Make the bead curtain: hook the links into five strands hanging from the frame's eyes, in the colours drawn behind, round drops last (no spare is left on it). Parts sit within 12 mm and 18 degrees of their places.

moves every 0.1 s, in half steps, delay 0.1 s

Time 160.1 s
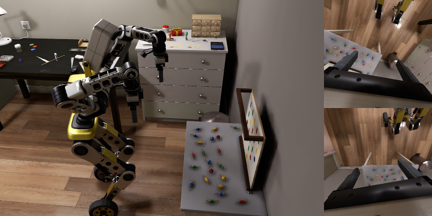C538 R465696499500600500490500600110e398661485 L493696582500600500490500600110e445656634

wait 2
L501504496496500501500
L501508487492500502500
L500512482487502505500
L500514473481502507500
L500516467475500508500
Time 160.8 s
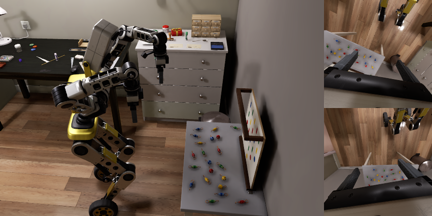C538 R465696499500600500490500600110e398661485 L493698579497600492491507599110e446657635

L499518459469500509500
L497518451463498511500
L495514446460496514500
L497506443455494517500e524522531
L496498441451490520500
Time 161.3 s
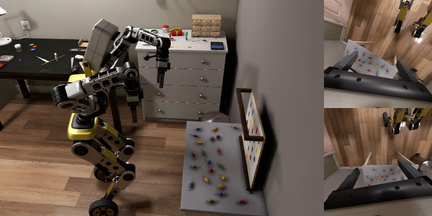C538 R466696499500600500490500600110e398661485 L492703566488591461487537592110e452661641

L496490441448486523500
L501480444444482525500
L509470451443476528500
L518460461444472532500
L529452473443466536500
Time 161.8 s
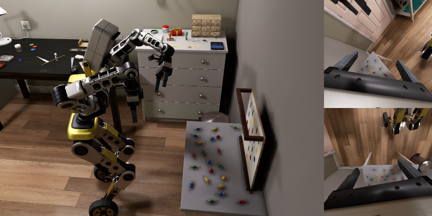C538 R466696499500600500490500600110e398661485 L493697551481556419460571559110e460671652

L542450488444462540500e521552553
L554452504445458544500e517556554
L567460521448454549500
L579472541453452552500
L587488557458448555500
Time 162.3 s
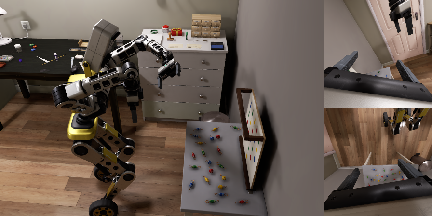C538 R466696499500600500490500600110e398661485 L507685552506505400420560499110e466686666

L589510574462448558500
L588532586467448561500
L583554598471446562500
L572574604478446563500e483566549
L557594610484448563500e478570548
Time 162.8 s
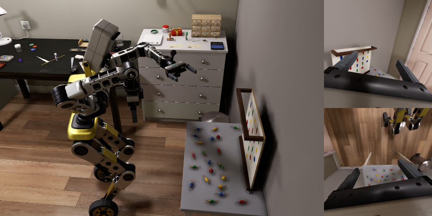C538 R466696499500600500490500600110e398661485 L530693575555493417417501444110e465704681

L539612612490452564500e472560548
L518620613494454563500e467556545
L497626610498456562500e464554541
L478626606502460561500e464544537
L461626604508462560500e461540536
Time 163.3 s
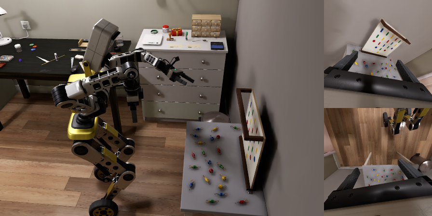C538 R466696499500600500490500600110e398660485 L536725605580530448461459418110e457721694

L445618599511466557500e462532531
L432608594513468555500e462528530
L422598588514472552500e461526528
L414586582515476548500e462522523
L411576574517478545500e464518523
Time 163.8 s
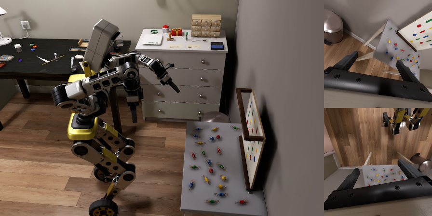C538 R466696499500600500490500600110e398661485 L518755631564572475510460409110e446730703

L411564568518482541500e467514518
L416550563517486537500e469512516
L421540558518488533500e473508515
L428532550518490531500e478506511
L436524542515490527500e480506511
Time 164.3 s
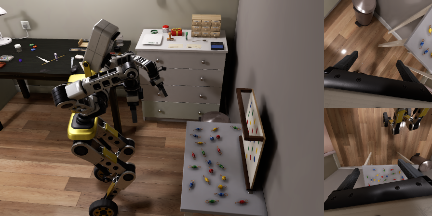C538 R466696499500600500490500600110e398661485 L494769648537593497534483407110e436734709

L445516536511492522500e481506508
L455512529510494516500
L466508522509496512500
L477504516506498509500
L487502507503500505500
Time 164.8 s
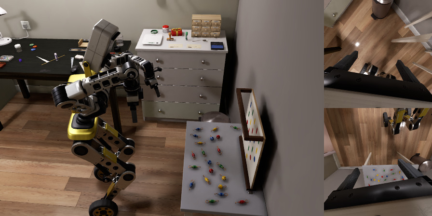C538 R466696499500600500490500600110e398661485 L481773656521598507541498409110e431734711

hold
L500500500
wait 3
R500502498
R498506492502500500500
R499514486504498499500
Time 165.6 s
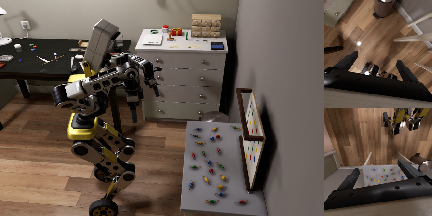C538 R465696499500600500490500600110e398661485 L480773657519598508541500409110e431734711

R497520480504498499500
R496526476506496499500e496532472
R498536474506494499500e498542464
R500546473508492500500e501550461
R502552475508490500500e503556460
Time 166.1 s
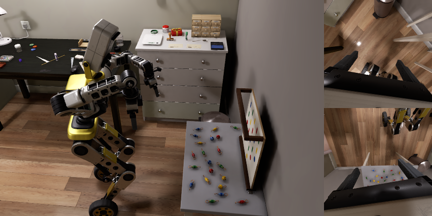C538 R465702494501600505487495599110e396668479 L480773657519598508541500409110e431734711

R506558480508486500500e508564457
R509566488510482500500e515572458
R516572496510478498500e523580460
R524574507508474498500e533582464
R531574519505470497500e546580471
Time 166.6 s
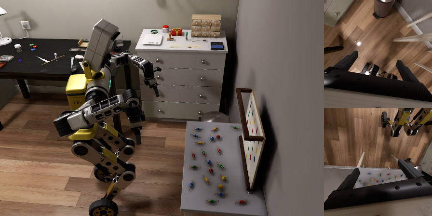C538 R467719489501599514473487595110e400687467 L480773657519598508541500409110e431734711

R537574534505466497500e556580477
R542572548505462497500e568576484
R548572563505458497500e578570492
R549572577508456498500
R547570587508456498500e591564511
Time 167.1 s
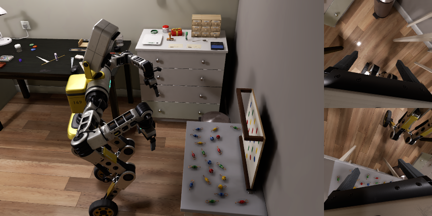C538 R478739500498598519442483580110e416708462 L480773657519598508541500409110e431734711

R541566595506454499500e594554523 Le500506498
R534558603503450497500e594544531
R530550608501450496500e594536540
R522546610501450494500e589532547
R515540607498450492500e584524552
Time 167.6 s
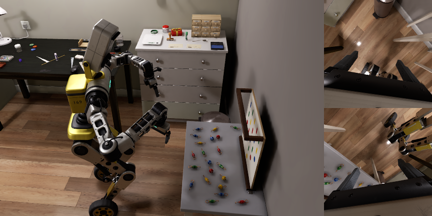C538 R488756527490597520413481545110e442722469 L480773657519598508541500409110e430735711

R507534601496450491500e579514557
R502530596496452491500e571506557
R497526591496454491500e563504557
R493522582493456489500e557500559
R490520572493460489500e548498555
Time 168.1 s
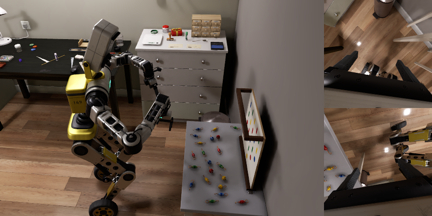C538 R490765554490599512401489501110e463726485 L480773657519598508541500409110e431735711

R490518564493464489500e541494550
R489514556494468491500e537488551
R490510545494472491500e529490543
R492510535496478493500e521494536
R492508527497482495500e515496527
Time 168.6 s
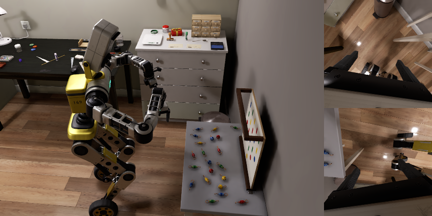C538 R487770571497600503405498469110e474724499 L480773657519598508541500409110e431735711

R494506520497486497500e512496524
R497504513497492497500e508498515
Re504500507
hold
hold
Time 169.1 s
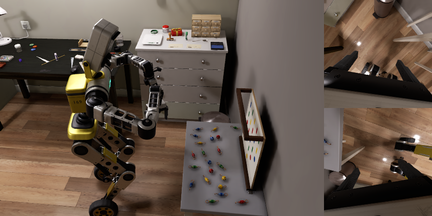C538 R486771575500600499409500459110e477723504 L480773657519598508541500409110e430735711

hold
hold
B500500497
B500500489
B500500478
R500500498 B500500467
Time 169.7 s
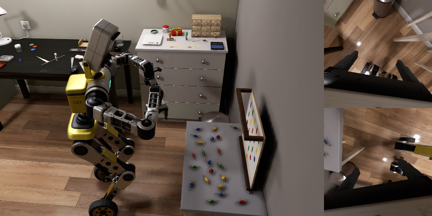C538 R486771574500600500408500460110e476723503 L481773656519598508539500408110e432735711

B500500457
L501500498 B500500448
B500500441
B500500435
B500500429
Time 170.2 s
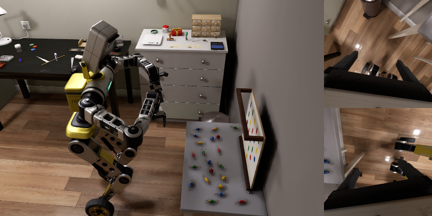C538 R482771558500600500403500477110e460723490 L491773639520598505523500403110e452735702

R499500498 B500500425
B500500422
B500500421
B500500421
B500500422
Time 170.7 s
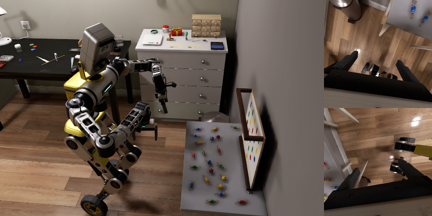C538 R469771534500600500400500505110e429723475 L501773609521598499495500400110e482735680

B500500425
B500500430
B500500436
B500500443
B500500451
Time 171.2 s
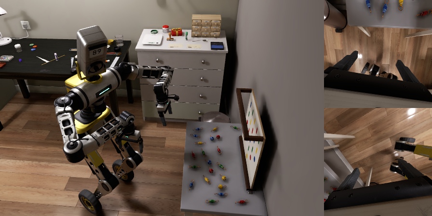C538 R451771516500600500405500532110e396723469 L502773579520598493468500405110e503735652

B500500460
R502500501 B500500469
B500500480
L501500503 B500500490
R501500503 B505500497
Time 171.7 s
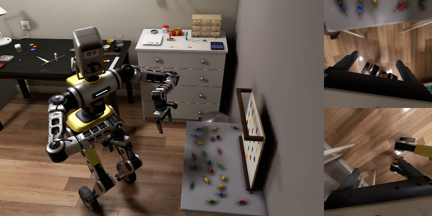C538 R440771508500600500411500545110e379723470 L500773564519598490455500411110e511735636

B516500496
B531500493
R502502496 B544500489
B554499487
B559499485
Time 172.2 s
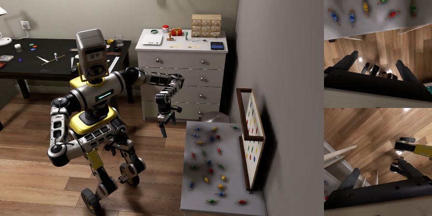C538 R446771499500600500412500547110e385723462 L507773553518598490452500412110e520735625

B559499485
B555499486
B547499488
B536500490
B522500494
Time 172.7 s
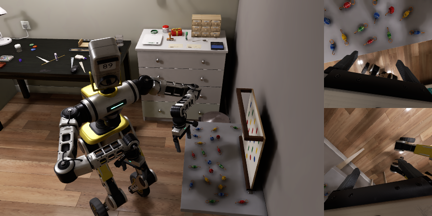C538 R462771473500600500414500552110e398723440 L526773524518598489448500415110e542735596

hold
B502500507
B503500518
B507500529
R502500501 L502502501 B511500540
